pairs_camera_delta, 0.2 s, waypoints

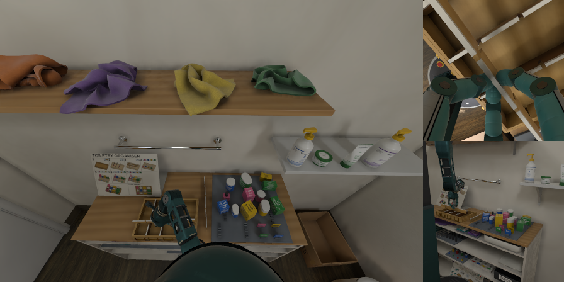R -236 428 768, -2 68 73, 87 -34 35, 1, tips 0 -7 150, 11 6 153, -5 3 151. Base. Head 8 44. Camera 943, 0 -72 -69

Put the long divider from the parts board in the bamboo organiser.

position x=-2 y=+5 z=+3 rotation rx=-0.4 ry=-1.0 rz=-0.3 grip=+15 thumb thumb_x=+0 thumb_y=+16 thumb_z=-10 index index_x=-28 index_y=-16 index_z=-21 middle middle_x=+23 middle_y=-13 middle_z=-19
